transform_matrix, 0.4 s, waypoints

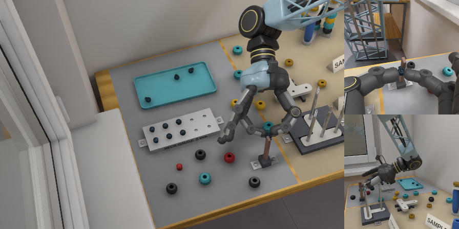R 504 189 872, -89 19 -42, 20 98 3, 7, tips 0 -17 158, 30 94 177, 0 14 162, -30 105 172. Base. Camera -47 462 1715, 62 -6 -78, -19 -98 -8
matrix: -0.422 0.196 -0.885 0.504 0.053 0.980 0.191 0.189 0.905 0.034 -0.424 0.872; gripper: 0.007; thumb: 0.000 -0.017 0.158; index: 0.030 0.094 0.177; middle: 0.000 0.014 0.162; ring: -0.030 0.105 0.172
base: 0.000 0.000 0.000

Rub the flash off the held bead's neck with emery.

matrix: -0.420 0.196 -0.886 0.507 0.053 0.980 0.191 0.187 0.906 0.033 -0.422 0.879; gripper: 0.000; thumb: 0.000 -0.006 0.151; index: 0.030 0.095 0.176; middle: 0.000 -0.003 0.152; ring: -0.030 0.109 0.169
